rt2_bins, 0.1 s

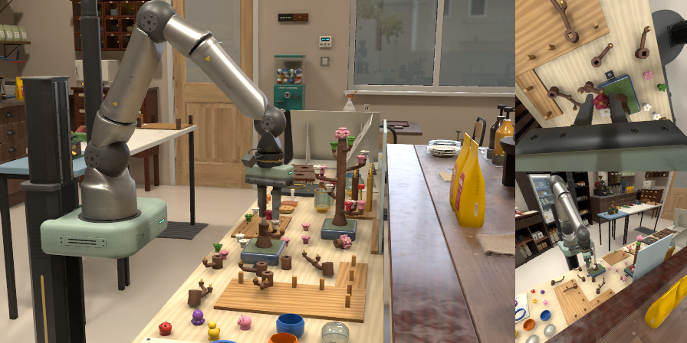R 483 -44 143, 0 0 -100, -95 31 0, 25. Camera 740 -1422 526, -20 96 -19, 98 20 0

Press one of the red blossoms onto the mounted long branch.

0 128 128 128 128 128 128 254
